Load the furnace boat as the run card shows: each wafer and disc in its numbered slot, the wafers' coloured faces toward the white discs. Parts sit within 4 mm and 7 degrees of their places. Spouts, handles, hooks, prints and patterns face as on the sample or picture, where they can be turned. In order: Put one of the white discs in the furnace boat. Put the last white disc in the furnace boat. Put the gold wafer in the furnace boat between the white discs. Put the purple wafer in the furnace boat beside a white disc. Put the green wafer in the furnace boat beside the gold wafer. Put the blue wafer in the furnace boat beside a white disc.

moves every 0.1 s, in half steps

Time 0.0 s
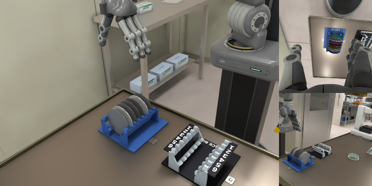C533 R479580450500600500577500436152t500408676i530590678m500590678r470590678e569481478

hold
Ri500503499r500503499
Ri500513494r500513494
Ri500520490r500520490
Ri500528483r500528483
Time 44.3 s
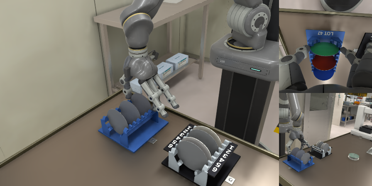C533 R494626436500600500575500434097t500438676i530624657m500559678r470624657e555488472

Rm500495500
Rt500498500m500495500
Rm500499500
Rt500500501i500498502m500498500r500498502
Ri500496503r500496503
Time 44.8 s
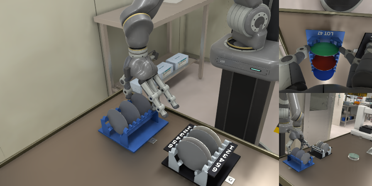C533 R494626436500600500575500434095t500437676i530624657m500556678r470624657e554488472

Rt500503500m500497500
Ri500497502r500497502
Ri500498502r500498502
R500498500i500498502r500498502
R500496500
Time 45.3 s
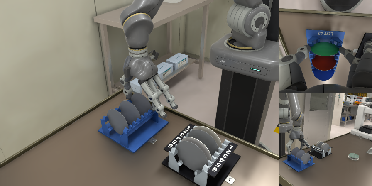C533 R494626436500600500575500434093t500439676i530619661m500556678r470619661e555488472

hold
R500496500
R500496500
R500494500
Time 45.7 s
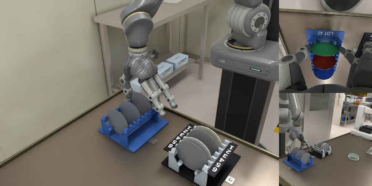C533 R494625436500600500575500434093t500439676i530618662m500556678r470618662e555487472

R500494500
R500494500
R500492500
R500490500
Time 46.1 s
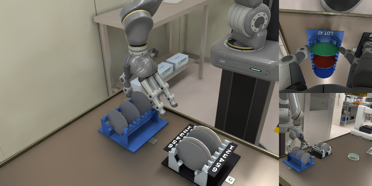C533 R494624436500600500575500434093t500439676i530618662m500556678r470618662e556487472

R500488500
R500484500
R500478500
R500472500
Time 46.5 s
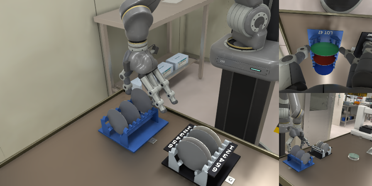C533 R494620436500600500575500434093t500439676i530618662m500556678r470618662e558486473

R500470500
R500472500
R500476500
R500482500
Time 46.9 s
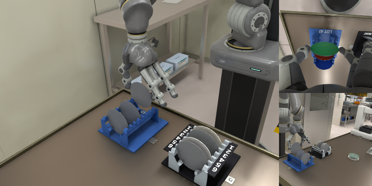C533 R494614436500600500575500434093t500439676i530618662m500556678r470618662e562484474

R500488500
hold
hold
hold
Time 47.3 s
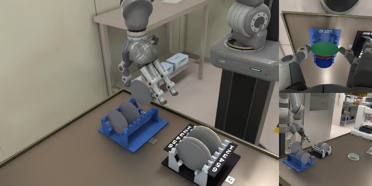C533 R494613436500600500575500434093t500439676i530618662m500556678r470618662e562484475

R501484498
R505468496
R520452484
R535442468500504500500
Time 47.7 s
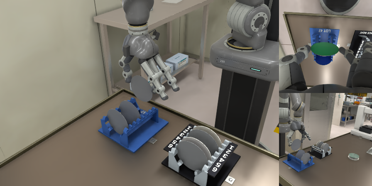C533 R496606435500600500575500434093t500439676i530618662m500555678r470618662e567482476

R547446452500522500500
R551458445500544500500
R542476449501564498500
R531488455501576498500
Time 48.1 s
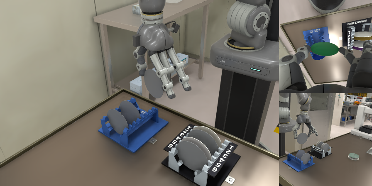C533 R506597424500600500551500414093t500439676i530618662m500555678r470618662e575480475

R523494460500584500500
R522496462498586499500
R520498465498588499500
R517500466500588500500
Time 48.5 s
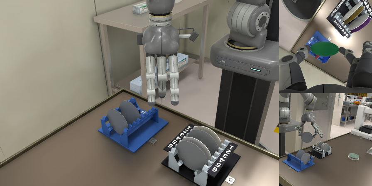C533 R511596415500600500488500401093t500439676i530618662m500555678r470618662e576480473

R517500466500588500500
R517500466498586499500
R516500467498586499500
R516500467500588500500
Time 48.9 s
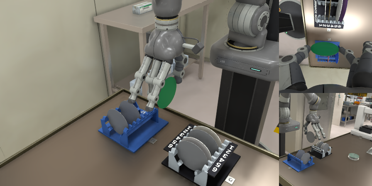C533 R514596408501600500429500430093t500439676i530618662m500555678r470618662e576480469

R516500467500588500500
R514500466499586502500
R517500466500586500500
R521502463500588500500
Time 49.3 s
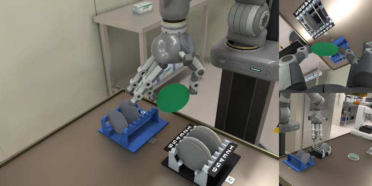C533 R518596400500600500401500489093t500439676i530618662m500555678r470618662e576481466

R522504462500586500500
R524506458499584502500
R531512455499578502500
R545528448498560499500
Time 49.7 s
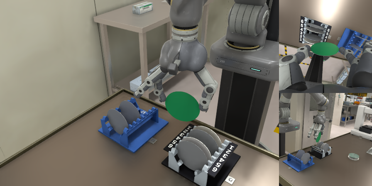C533 R524598391500600500414500551093t500439676i530618662m500555678r470618662e576482461

R554544444498538499500
R546562453500518500500
R533572471
R515566488
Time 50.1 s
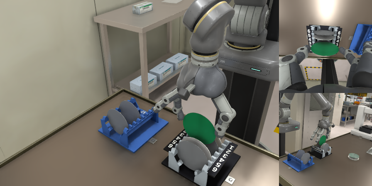C533 R533611381500600501424500565093t500439676i530618662m500555678r470618662e575486451

R504552498497502501500
R501538503
R499530502500500500500
R499524502
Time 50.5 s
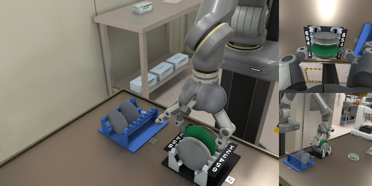C533 R534620381500600500425500566093t500439676i530618662m500555678r470618662e572489447

R500518500
R500514500
R500512500
R500510500
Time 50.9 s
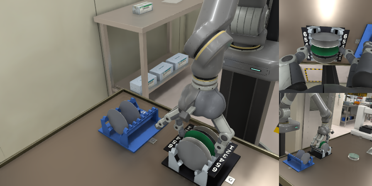C533 R534624381500600500425500566093t500439676i530618662m500555678r470618662e571490445

R500510500
R500510500
R500508500
hold
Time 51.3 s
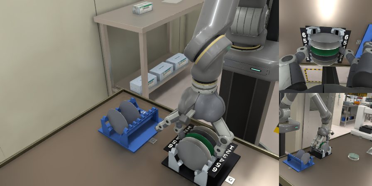C533 R534626381500600500425500566093t500439676i530618662m500555678r470618662e571491444

hold
R500500500
hold
Rm500498500
Rt500501500m500499500
Rt500499500m500501500
Rt500498500m500502500
Rt500496500m500504500
Rt500496500
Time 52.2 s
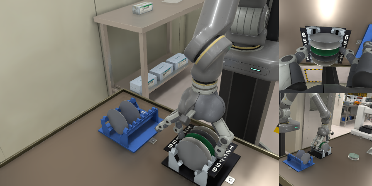C533 R534626381500600500425500566098t500437676i530618662m500558678r470618662e571491444

Rt500499500i500503498m500504500r500503498
Ri500504496r500504496
Ri500504496r500504496
Ri500503497r500503497
R500498500i500503498r500503498
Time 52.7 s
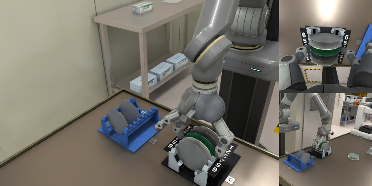C533 R534626381500600500425500566101t500437676i530623658m500561678r470623658e571491444

R500486500
R499470502
R493450507
R483436515
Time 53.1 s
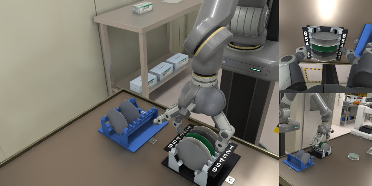C533 R533620381500600500425500566101t500437676i530624657m500561678r470624657e573488447

R463436529
R443446542
R425466547
R415482548
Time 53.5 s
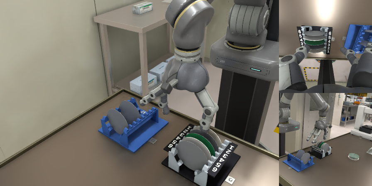C533 R522608390500600500425500566101t500437676i530624657m500561678r470624657e573485455

R409496542
R407500538
R407502538
R407500538r500500499
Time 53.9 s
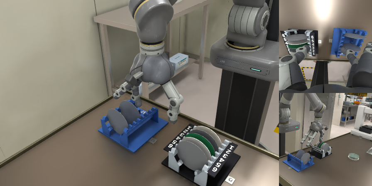C533 R501607399501600500425500566101t500437676i530624657m500561678r470624657e565488455

R409502539
R411506543r500501499
R419520546r500503497
R427536548i500500499r500503497
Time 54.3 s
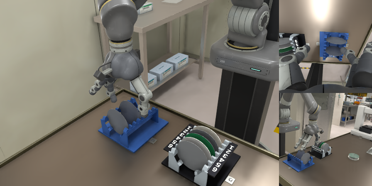C533 R482609408501600500425500566101t500437676i530624657m500561678r470621660e555493454

R445554541r500505496e453526503
R465560530i500501499
R484554514i500503497
R496542502i500503497r500503497
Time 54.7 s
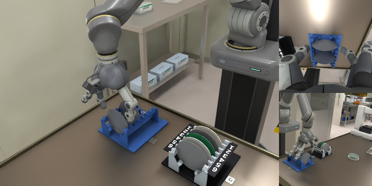C533 R473621415501600500425501566101t500437676i530621660m500561678r470623658e546498454

R501530498i500505496
R503520499
Rr500503497
R500502500i500503497
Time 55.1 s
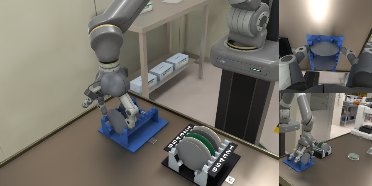C533 R473626415500600500425500566101t500437676i530624658m500561678r470622659e544500453

hold
hold
Rt500504500i500502498m500496500r500503498
Rt500505500m500495500
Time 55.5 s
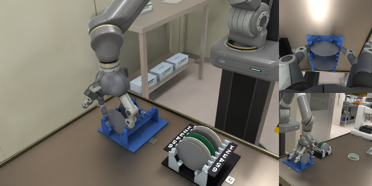C533 R473626415500600500425500566098t500438676i530622659m500559678r470623658e544500453

Rm500495500
Rt500499500m500495500
Rm500495500
Rt500499500m500499500
Rt500502500i500501499m500499500r500498502
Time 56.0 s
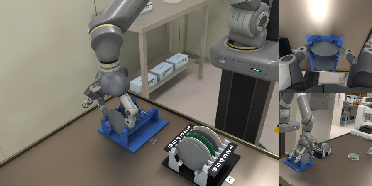C533 R473626415500600500425500566094t500437676i530622659m500555678r470624657e544500453

Rt500504500i500500499m500498500r500496504
Ri500499500r500495504
hold
R500498500t500502500
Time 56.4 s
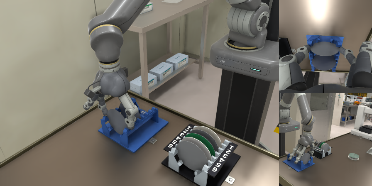C533 R473626415500600500425500566093t500439676i530617664m500555678r470619661e544500453

R500496500r500499501
Ri500505496
R500496500
R500496500
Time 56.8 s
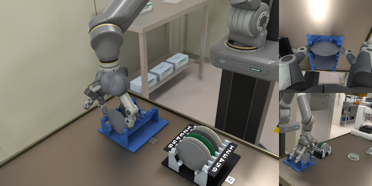C533 R473626415500600500425500566093t500439676i530618663m500555678r470619662e544500453

R500496500
R500494500
R500494500
R500492500
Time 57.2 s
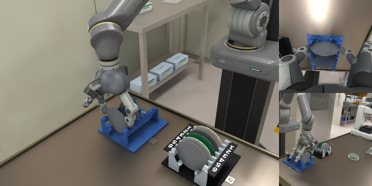C533 R473624415500600500425500566093t500439676i530619662m500555678r470618662e545499453

R498490499
R500488500
R500486500
R500482500
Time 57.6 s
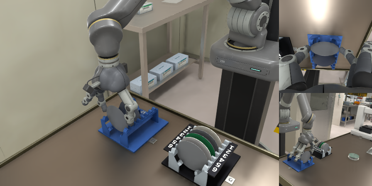C533 R473622415500600500425500566093t500439676i530620662m500555678r470618662e546498454

R500476500
R502472501
R502470501
R500474500
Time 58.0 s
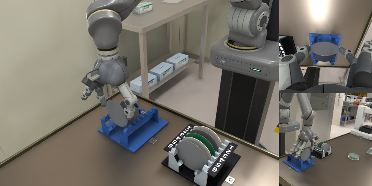C533 R473616415500600500425500566093t500439676i530620662m500555678r470618662e548496455

R500478500
R498484499
R498490499
hold
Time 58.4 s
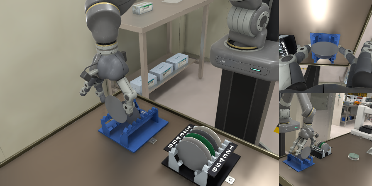C533 R473612414500600500425500566093t500439676i530620662m500555678r470618662e549495455

hold
R503486499
R508468495
R521450482
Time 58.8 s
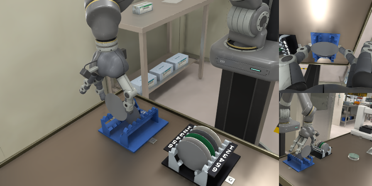C533 R474609414500600500425500566093t500439676i530620662m500555678r470618662e551494456

R535442470500496500500
R555448462500478500500
R568460460500456500500
R569474470501432498500
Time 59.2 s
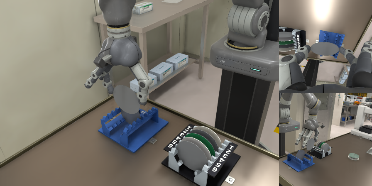C533 R485598406499600500415500552093t500439676i530620662m500555678r470618662e559489458

R563486483501416498500
R555496492501410498500
R552498493500408500500
R551498494500408500500
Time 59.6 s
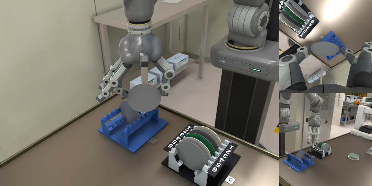C533 R498596403499600500401499487093t500439676i530620662m500555678r470618662e565485463

R549498498501410498500
R548500499501410498500
R548500499499408497500
R548498499499408497500
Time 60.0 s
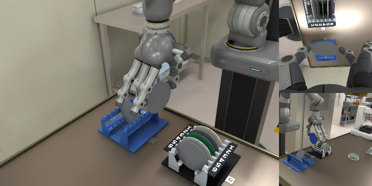C533 R509596403500600500433500426093t500439676i530620662m500555678r470618662e570483467

R546500498500408500500
R547500497500408500500
R550500496501408498500
R552500497501408498500
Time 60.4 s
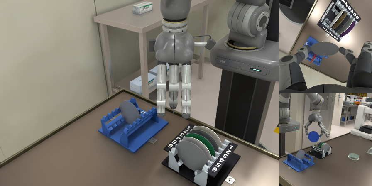C533 R519596402500600500497500400093t500439676i530620662m500555678r470618662e575481470

R554502494500410500500
R557506489500410500500
R561512482500414500500
R567526469501436498500
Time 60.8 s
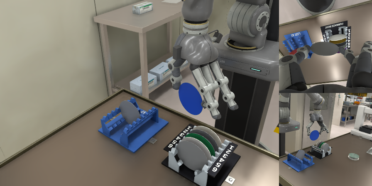C533 R532598400500600500562500421093t500439676i530620662m500555678r470618662e579479472

R569544458501460498500
R553562460500482500500
R534572472498496499500e460516465
R519566486498500499500
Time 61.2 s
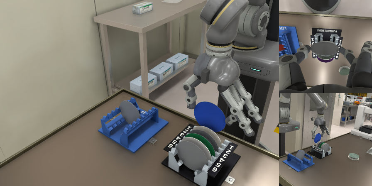C533 R544610392500600501575500434093t500439676i530620662m500555678r470618662e574482465

R503554495
R500542500
R499530502
R499522502
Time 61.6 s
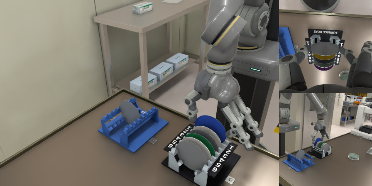C533 R544620392500600500575500434093t500439676i530620662m500555678r470618662e569485460

R500518500
R500516500
R500512500
R500510500
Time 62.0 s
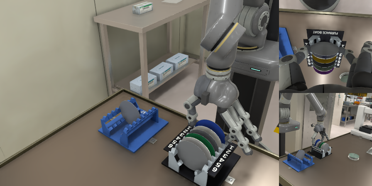C533 R544624391500600500575500434093t500439676i530620662m500555678r470618662e567486458

R500510500
R499510502
R499508502
R500504500
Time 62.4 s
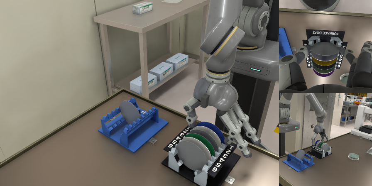C533 R544626392500600500575500434093t500439676i530620662m500555678r470618662e566486457

hold
R500500500
hold
Ri500501499
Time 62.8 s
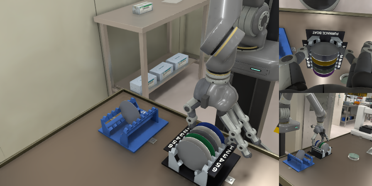C533 R544626391500600500575500434093t500439676i530619662m500555678r470618662e566486457

Rt500501500m500499500
Rt500499500i500501500m500501500
Rt500498500i500501499m500502500
Rt500496500m500504500
Rt500496500
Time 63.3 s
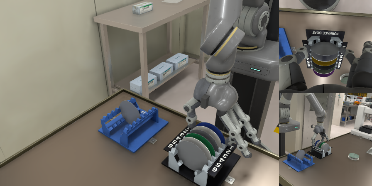C533 R544626391500600500575500434098t500437676i530619662m500558678r470618662e566486457

Rt500499500i500502498m500504500r500502498
Ri500504497r500504496
Rr500505496
Ri500503497r500504497
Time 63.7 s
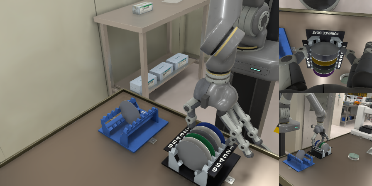C533 R544626391500600500575500434101t500436676i530623658m500561678r470623658e566486457

R500498500r500502498
R500486500r500501499
R500470500i500501499
R500450500i500501499
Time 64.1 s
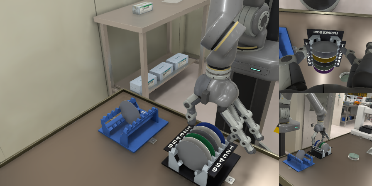C533 R544621391500600500575500434101t500436676i530624657m500561678r470625657e568485459

R500432500
R502416504
R506410506
R514410516
